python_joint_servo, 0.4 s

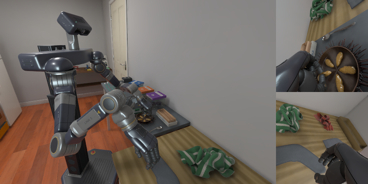R joints 58 52 -38 94 32 -96 10, 517 -432 171, -1 -1 -100, 96 -30 -1, 28, tips 15 26 124, 21 68 125, 4 69 125, -12 69 121, -28 71 110. L joints 38 42 -82 103 17 -74 22, 498 73 28, 12 18 -98, -88 48 -2, 0, tips 17 -39 107, 19 -52 108, 7 -44 68, -10 -41 61, -22 -40 55. Torso joints 566. Base. Camera 531 -767 559, -12 92 -37, 99 13 1
right.servo_j([1.018, 0.913, -0.662, 1.634, 0.554, -1.670, 0.174])
right.gripper.move(0.028)
right.move_thumb(0.015, 0.026, 0.124)
right.move_index(0.021, 0.068, 0.125)
right.move_middle(0.004, 0.069, 0.125)
right.move_ring(-0.012, 0.069, 0.121)
right.move_little(-0.028, 0.071, 0.110)
left.servo_j([0.661, 0.730, -1.431, 1.796, 0.290, -1.296, 0.390])
left.gripper.move(0.000)
left.move_thumb(0.017, -0.039, 0.107)
left.move_index(0.019, -0.052, 0.108)
left.move_middle(0.007, -0.044, 0.068)
left.move_ring(-0.010, -0.041, 0.061)
left.move_little(-0.022, -0.040, 0.055)
torso.move(0.566)
base.move(0.000, 0.000, 0.000)

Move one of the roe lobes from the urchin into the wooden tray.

right.servo_j([1.017, 0.914, -0.662, 1.633, 0.554, -1.669, 0.174])
right.move_thumb(0.015, 0.025, 0.124)
right.move_middle(0.003, 0.069, 0.126)
right.move_ring(-0.013, 0.070, 0.122)
left.servo_j([0.604, 0.909, -1.274, 1.570, 0.729, -1.070, 0.038])
left.move_thumb(0.018, -0.042, 0.105)
left.move_index(0.020, -0.049, 0.106)
left.move_middle(0.007, -0.044, 0.069)
left.move_little(-0.021, -0.040, 0.055)
